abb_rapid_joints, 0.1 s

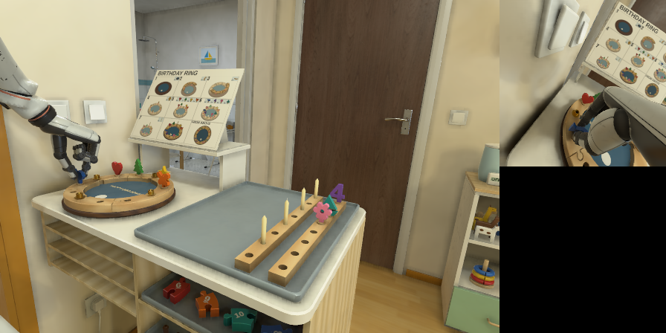R joints -55 20 99 -62 49 79, 520 492 80, 8 10 -99, 100 -5 7, 0, tips 23 53 177, 23 80 178, 9 64 89, -15 61 79, -31 59 73. Torso joints 387. Base. Camera 53 -385 326, 84 49 -24, 51 -86 4
MoveAbsJ [-55.1,20.0,99.2,-61.7,49.5,79.0], vmax, fine, tool0;
g_MoveTo 0.0;
Set_thumb [22.7,52.6,176.5];
Set_index [23.2,80.4,178.5];
Set_middle [9.5,64.3,88.9];
Set_ring [-14.7,60.6,79.4];
Set_little [-31.2,58.9,72.6];
Set_torso [387.0];
Set_base [0.0,0.0,0.0];

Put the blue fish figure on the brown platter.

Set_thumb [22.7,50.6,176.5];
Set_index [23.4,80.8,178.2];
Set_middle [9.4,64.4,89.0];
Set_ring [-14.3,60.5,79.3];
Set_little [-30.2,58.6,73.5];
Set_base [0.1,0.1,0.0];
